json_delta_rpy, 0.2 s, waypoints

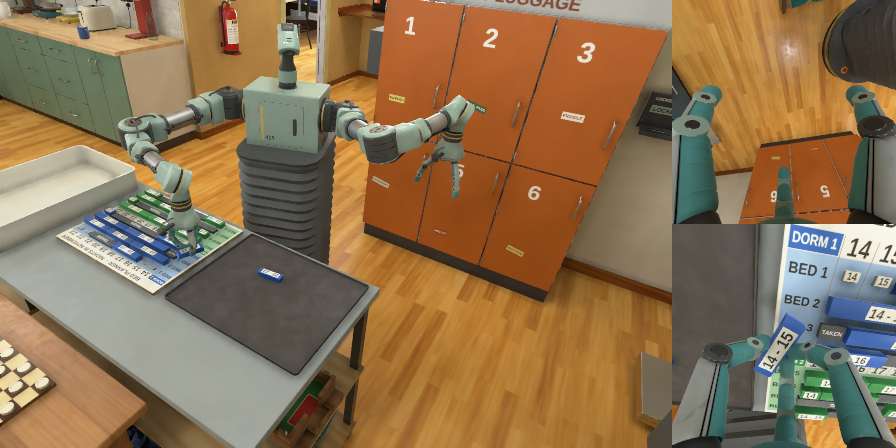R 527 -167 75, 0 0 -100, -66 -75 0, 16, tips 0 -25 147, 7 9 143, -8 9 142. L 182 582 256, 0 0 -100, 0 -100 0, 142, tips 0 82 147, 71 -41 147, -71 -41 147. Base. Camera 1464 462 904, -81 -14 -56, -21 98 6

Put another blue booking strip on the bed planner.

{"right": {"position": {"x": 13.2, "y": -31.2, "z": -0.2}, "rotation": {"roll": -0.1, "pitch": 0.0, "yaw": -18.5}, "grip": 0.01, "thumb": {"thumb_x": 0.0, "thumb_y": 26.1, "thumb_z": -13.1}, "index": {"index_x": 0.4, "index_y": -18.4, "index_z": -5.3}, "middle": {"middle_x": -1.8, "middle_y": -17.1, "middle_z": -4.7}}, "left": {"position": {"x": 0.0, "y": -0.1, "z": 0.1}}}
